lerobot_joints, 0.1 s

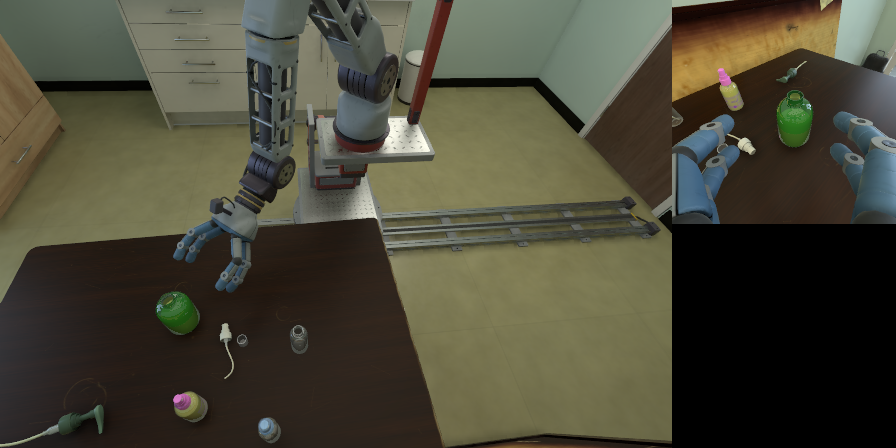R joints 41 37 133 -1 -53 91, 739 -400 123, 68 -57 -46, -65 -76 -2, 101, tips 18 -58 146, 18 59 147, -18 59 147, -18 -58 147. Torso joints 429. Camera 1097 -205 701, -61 11 -78, 12 99 5
{"j1.pos": 40.9, "j2.pos": 37.4, "j3.pos": 133.0, "j4.pos": -0.7, "j5.pos": -52.8, "j6.pos": 91.3, "grip.pos": 80, "thumb_x.pos": 18.4, "thumb_y.pos": -58.5, "thumb_z.pos": 146.5, "index_x.pos": 18.4, "index_y.pos": 58.7, "index_z.pos": 146.8, "middle_x.pos": -18.4, "middle_y.pos": 58.7, "middle_z.pos": 146.8, "ring_x.pos": -18.4, "ring_y.pos": -58.3, "ring_z.pos": 147.1, "t1.pos": 428.5}

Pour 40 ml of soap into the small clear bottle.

{"j1.pos": 42.3, "j2.pos": 39.0, "j3.pos": 132.9, "j4.pos": 0.5, "j5.pos": -54.0, "j6.pos": 89.9, "grip.pos": 80, "thumb_x.pos": 18.4, "thumb_y.pos": -58.3, "thumb_z.pos": 147.0, "index_x.pos": 18.4, "index_y.pos": 58.6, "index_z.pos": 147.0, "middle_x.pos": -18.4, "middle_y.pos": 58.6, "middle_z.pos": 147.0, "ring_x.pos": -18.4, "ring_y.pos": -58.7, "ring_z.pos": 147.0, "t1.pos": 428.6}
